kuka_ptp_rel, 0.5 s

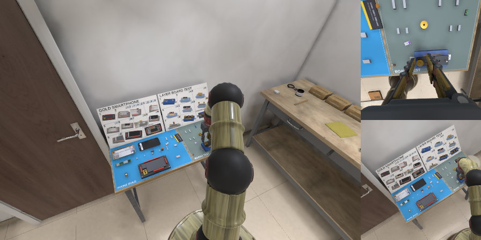R joints 47 34 32 77 0 32 150, 480 -487 87, 7 -7 -100, -31 -95 5, 34. Torso joints 346. Camera 39 131 992, 54 -47 -70, -65 -76 0

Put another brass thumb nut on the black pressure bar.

PTP_REL {A1 -1.73, A2 6.81, A3 -1.73, A4 -7.81, A5 0.53, A6 -3.93, A7 -35.46}
GRIP(36.5)
